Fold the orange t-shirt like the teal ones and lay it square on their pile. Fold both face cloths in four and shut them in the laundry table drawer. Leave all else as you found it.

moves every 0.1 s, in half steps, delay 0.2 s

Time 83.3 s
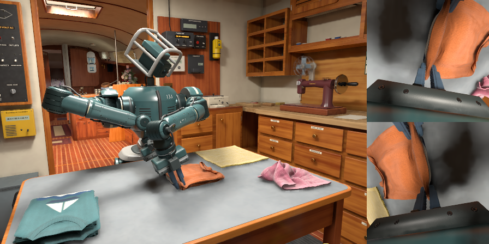C508 R483586487540591496415536462009e393511469 L496584459531593519585464538011e516527514

L500506500502500501495
L500506500499500502495
hold
hold
hold
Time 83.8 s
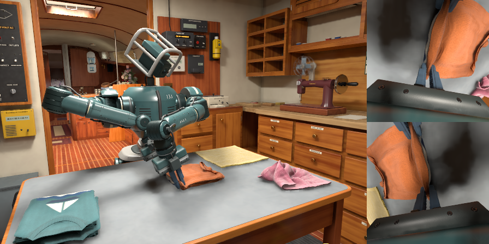C508 R483586487540591496415536462009e393511469 L496584459531593520585464538010e516527514

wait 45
R500492500 L500494500
R500480500501500503500 L500484500499500502500
R502472501499500504500 L502474501498500506500
R504468501498500506500 L504468501
R503466503498500506500 L506464502498500506500
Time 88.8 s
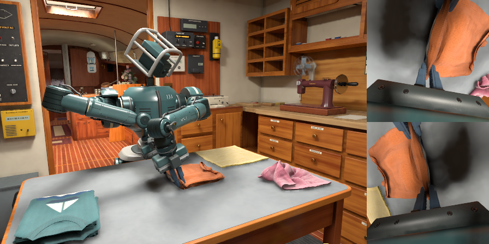C508 R483583487539592497414535462008e393511470 L496582459530593519585465539009e517526514

R506462502498500506500 L504462501498500506500
R508458503497500508500e516464508 L508458503497500508500
R509454503495500509500 L509454503497500509500e530468506
R513450506494498511500 L513448505494500511500
R516446508494500511500 L514444507494500511500
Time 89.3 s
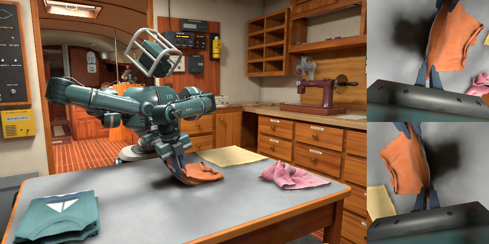C508 R485573488534594494413529461008e396504471 L498572460525595517587471539009e523521515

R518444508496500511500 L518444508496500511500
R518442508495500513500 L518442508495500513500
R519444507494500513500 L519442507494500513500
R519446507494500511500 L516446508494500511500
R516448508496498511500 L516448508496498511500
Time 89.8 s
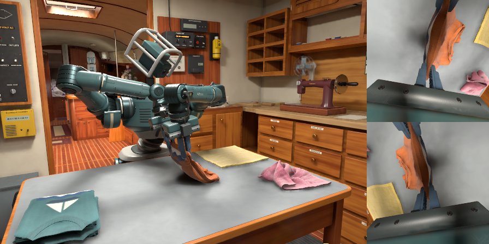C508 R489559490524597490410518460008e404494474 L502557462514598512590482540009e534513518

R513450506496496511500 L517450506496498511500e526474515
R513450505495494509500 L521448507497494509500
R513450505495492509500 L523448508495492509500
R511452504495490509500 L520452509495488509500
R508454501495488509500 L520454509495486509500
